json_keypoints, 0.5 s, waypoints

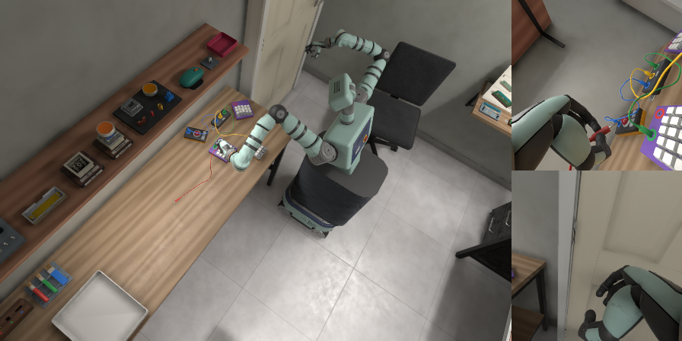R 516 -299 243, 11 52 -85, 98 -21 0, 14, tips 14 21 91, 14 58 92, 5 36 63. L 589 480 131, 56 -1 -83, -78 34 -52, 0, tips 15 -29 90, 16 -45 92, 6 -38 52. Base. Camera 81 1163 1533, 17 -44 -88, -82 -56 12
{"right": {"points": [502.7, -361.4, 344.7, 499.3, -295.8, 242.8, 532.3, -302.8, 242.8], "thumb": [14.3, 20.8, 90.7], "index": [14.4, 58.0, 91.8], "middle": [5.1, 36.4, 62.7]}, "left": {"points": [521.9, 480.4, 230.5, 580.7, 483.1, 125.4, 596.3, 476.4, 135.9], "thumb": [15.4, -29.4, 90.2], "index": [15.6, -45.2, 91.8], "middle": [5.7, -38.4, 52.4]}, "base": [0.0, 0.0, 0.000]}

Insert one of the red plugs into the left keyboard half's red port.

{"right": {"points": [502.7, -361.4, 344.7, 499.1, -295.9, 242.8, 532.4, -302.9, 242.8], "thumb": [14.3, 20.7, 90.5], "index": [14.5, 57.9, 91.7], "middle": [5.2, 36.3, 62.8]}, "left": {"points": [528.1, 418.8, 202.2, 606.8, 439.5, 113.4, 617.0, 423.4, 121.0], "thumb": [16.3, -37.2, 86.4], "index": [16.8, -38.2, 87.9], "middle": [5.7, -38.4, 52.5]}}
